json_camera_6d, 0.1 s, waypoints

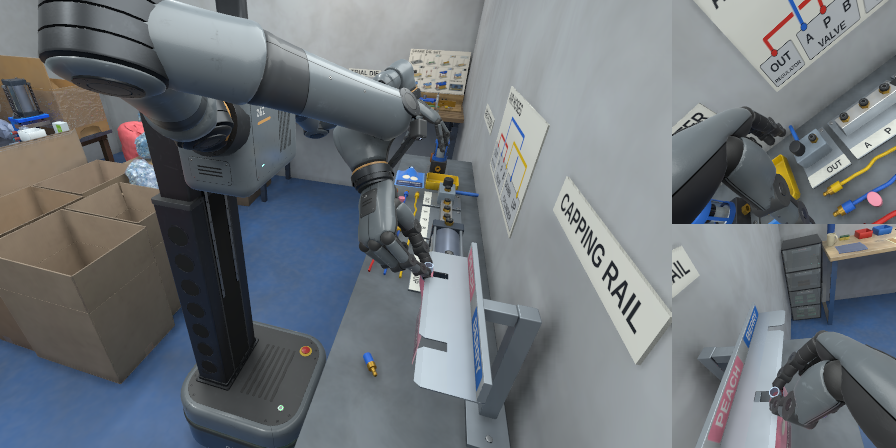R 125 61 505, 65 73 21, -48 60 -64, 1, tips 17 33 123, 24 56 125, 6 45 64, -14 42 56. L 275 -249 1079, -3 86 51, -96 -17 22, 96, tips 17 13 122, 29 -106 123, 6 -107 125, -18 -107 121. Base. Camera 1358, 3 -86 -51
{"right": {"position": [0.125, 0.061, 0.505], "rotation": [0.594, -0.311, -0.742, -0.479, 0.604, -0.637], "gripper": 0.001, "thumb": [0.017, 0.033, 0.123], "index": [0.024, 0.056, 0.125], "middle": [0.006, 0.045, 0.064], "ring": [-0.014, 0.042, 0.056]}, "left": {"position": [0.275, -0.249, 1.079], "rotation": [-0.276, 0.485, -0.830, -0.961, -0.168, 0.222], "gripper": 0.096, "thumb": [0.017, 0.013, 0.122], "index": [0.029, -0.106, 0.123], "middle": [0.006, -0.107, 0.125], "ring": [-0.018, -0.107, 0.121]}, "base": [0.000, 0.000, 0.000]}

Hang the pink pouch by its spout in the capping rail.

{"right": {"position": [0.128, 0.062, 0.505], "rotation": [0.601, -0.301, -0.740, -0.481, 0.603, -0.636], "gripper": 0.000, "thumb": [0.018, 0.044, 0.120], "index": [0.023, 0.048, 0.122], "middle": [0.006, 0.045, 0.064], "ring": [-0.013, 0.042, 0.056]}, "left": {"position": [0.275, -0.248, 1.079], "rotation": [-0.276, 0.486, -0.829, -0.961, -0.168, 0.221], "gripper": 0.096, "thumb": [0.017, 0.013, 0.122], "index": [0.029, -0.106, 0.123], "middle": [0.006, -0.107, 0.125], "ring": [-0.018, -0.107, 0.121]}, "base": [0.000, 0.000, 0.000]}
